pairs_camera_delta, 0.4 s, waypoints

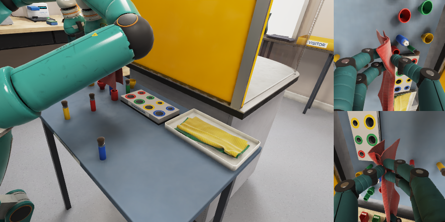R -211 -183 761, 12 75 65, -69 53 -49, 0, tips 0 -16 144, 12 -2 146, -12 -1 144. L -334 -240 876, 11 75 65, 68 -53 50, 1, tips 0 11 144, 12 -13 145, -12 -2 146. Base. Camera 470, 7 -86 -50

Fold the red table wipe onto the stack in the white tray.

R: thumb thumb_x=+0 thumb_y=+3 thumb_z=-1 index index_x=+0 index_y=-4 index_z=-2 middle middle_x=+0 middle_y=-1 middle_z=-1 | L: position x=+0 y=+0 z=+0 grip=-1 thumb thumb_x=+0 thumb_y=-5 thumb_z=-2 index index_x=+0 index_y=+0 index_z=+0 middle middle_x=+0 middle_y=+5 middle_z=-2 | base forward=+0 left=-65 turn_left=+0.0
